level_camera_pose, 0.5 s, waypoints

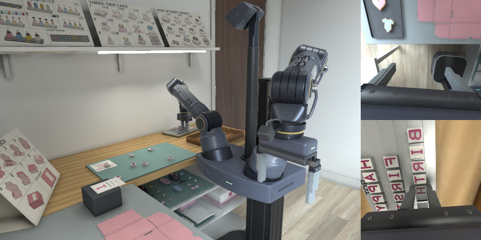R 15 506 1790, 0 100 0, 76 0 -65, 25. L 225 288 517, 0 100 0, -58 0 82, 110. Base. Camera 1339, -1 23 97, 100 4 0
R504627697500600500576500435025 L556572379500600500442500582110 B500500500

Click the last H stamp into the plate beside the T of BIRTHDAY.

R504626697500600500576500435036
